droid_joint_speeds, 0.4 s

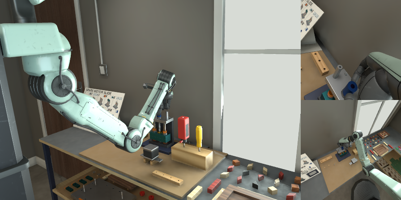R joints -4 40 96 28 -104 -15, 700 159 207, -9 15 -98, 80 60 2, 15, tips 22 32 129, 23 81 131, 8 52 89, -13 49 79. Torso joints 585. Base. Camera -233 -786 641, 66 71 -26, 72 -69 -6

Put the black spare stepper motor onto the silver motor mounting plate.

[0.00, 0.03, 0.05, 0.01, -0.07, 0.04, 0.87, 0.000, 0.000, 0.000, 0.000, 0.000, 0.000, 0.000, 0.000, 0.000, 0.000, 0.000, 0.000, 0.000, 0.000, 0.000, 0.000]
